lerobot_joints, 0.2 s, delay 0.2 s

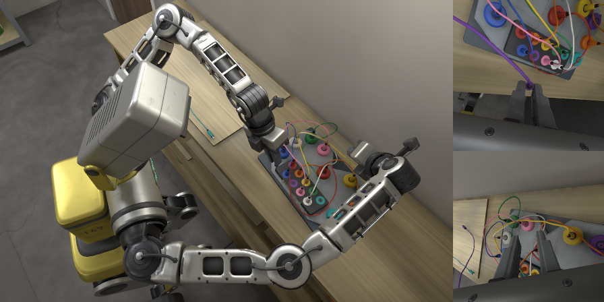R joints 99 28 -79 46 118 -81 -9, 628 -142 172, 20 64 -74, 56 -70 -45, 24. L joints 132 12 -110 95 -58 57 -82, 426 -69 154, 24 -32 -92, 33 -86 39, 11. Torso joints 243. Base. Camera 157 -435 928, 17 48 -86, 94 -35 -1
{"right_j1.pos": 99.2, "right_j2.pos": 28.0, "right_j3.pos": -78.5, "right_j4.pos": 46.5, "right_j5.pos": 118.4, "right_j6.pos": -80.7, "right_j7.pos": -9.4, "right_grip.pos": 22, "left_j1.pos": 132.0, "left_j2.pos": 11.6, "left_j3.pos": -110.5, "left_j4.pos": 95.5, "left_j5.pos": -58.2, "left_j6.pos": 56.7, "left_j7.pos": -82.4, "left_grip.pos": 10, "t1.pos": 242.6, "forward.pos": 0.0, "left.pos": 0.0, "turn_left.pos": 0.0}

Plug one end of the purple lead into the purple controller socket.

{"right_j1.pos": 99.2, "right_j2.pos": 28.0, "right_j3.pos": -78.6, "right_j4.pos": 46.6, "right_j5.pos": 118.4, "right_j6.pos": -80.6, "right_j7.pos": -9.3, "right_grip.pos": 21, "left_j1.pos": 131.9, "left_j2.pos": -8.8, "left_j3.pos": -111.0, "left_j4.pos": 77.2, "left_j5.pos": -62.9, "left_j6.pos": 63.9, "left_j7.pos": -97.9, "left_grip.pos": 0, "t1.pos": 242.8, "forward.pos": 0.1, "left.pos": 0.0, "turn_left.pos": 0.0}
